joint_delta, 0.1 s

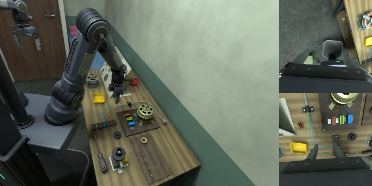R joints 15 2 -25 129 -23 39 39, 252 -393 161, 0 0 -100, -87 -49 0, 50. L joints -23 6 -8 103 -19 77 19, 381 202 340, 0 0 -100, 0 -100 0, 110. Torso joints 561. Base. Camera -442 -504 780, 79 -4 -61, 9 -98 18

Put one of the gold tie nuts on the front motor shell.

R561471445499516494372500 B500500500
